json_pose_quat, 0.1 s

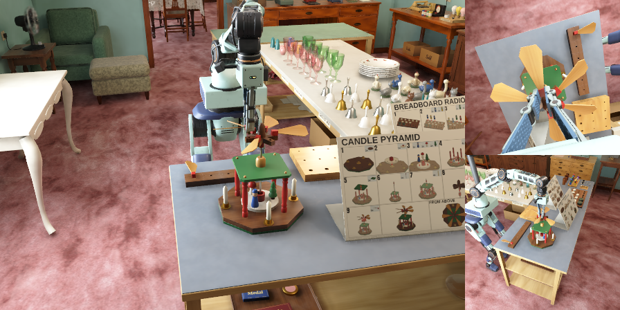R 680 -37 307, -1 0 -100, -100 0 1, 13. Base. Camera 1824 -276 794, -88 14 -45, 17 99 -2
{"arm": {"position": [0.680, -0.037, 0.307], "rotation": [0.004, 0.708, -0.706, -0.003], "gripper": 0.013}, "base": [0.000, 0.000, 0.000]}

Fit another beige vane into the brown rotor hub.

{"arm": {"position": [0.681, -0.036, 0.304], "rotation": [0.002, 0.710, -0.704, -0.003], "gripper": 0.007}}
